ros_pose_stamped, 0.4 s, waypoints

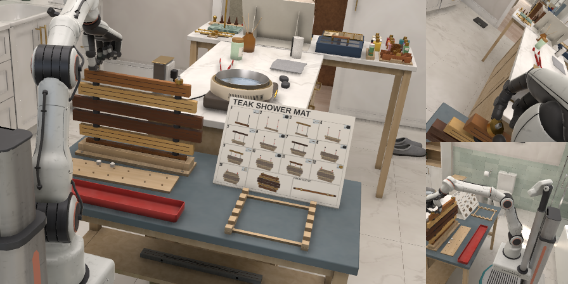R 697 208 314, 0 0 -100, 100 0 0, 7, tips 16 46 155, 33 85 157, 9 63 99, -14 59 88, -30 58 80. Base. Camera -880 -625 856, 88 23 -41, 28 -96 7
pose: {position: {x: 0.6972, y: 0.2079, z: 0.3139}, orientation: {x: 0.707, y: 0.708, z: -0.001, w: 0.002}}
gripper: {position: 0.0069}
thumb: {thumb_x: 0.0157, thumb_y: 0.0460, thumb_z: 0.1551}
index: {index_x: 0.0328, index_y: 0.0851, index_z: 0.1566}
middle: {middle_x: 0.0087, middle_y: 0.0633, middle_z: 0.0988}
ring: {ring_x: -0.0138, ring_y: 0.0589, ring_z: 0.0880}
little: {little_x: -0.0301, little_y: 0.0576, little_z: 0.0800}
base: {forward: 0.0000, left: 0.0000, turn_left: 0.000}

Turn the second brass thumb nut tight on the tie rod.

pose: {position: {x: 0.6974, y: 0.2085, z: 0.3127}, orientation: {x: 0.707, y: 0.708, z: -0.001, w: 0.002}}
gripper: {position: 0.0000}
thumb: {thumb_x: 0.0284, thumb_y: 0.0540, thumb_z: 0.1512}
index: {index_x: 0.0267, index_y: 0.0790, index_z: 0.1535}
middle: {middle_x: 0.0087, middle_y: 0.0634, middle_z: 0.0983}
ring: {ring_x: -0.0138, ring_y: 0.0589, ring_z: 0.0879}
little: {little_x: -0.0297, little_y: 0.0576, little_z: 0.0802}
base: {forward: -0.0002, left: 0.0001, turn_left: 0.000}
